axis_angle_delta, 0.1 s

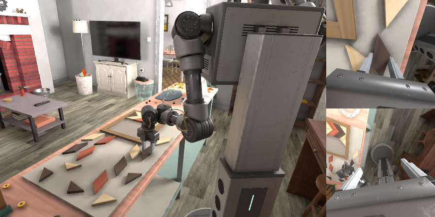R 316 -26 550, 0 0 -100, 0 -100 0, 110. L 159 400 31, 0 1 -100, -64 -77 0, 43. Base. Camera -699 415 621, 92 -9 -38, -9 -100 4

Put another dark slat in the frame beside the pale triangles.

right position: 0.0 0.0 0.0
left position: 0.1 0.1 1.6; rotation: -0.01 0.01 1.00 0.5; gripper: 3.8
base: 0.0 0.0 0.0
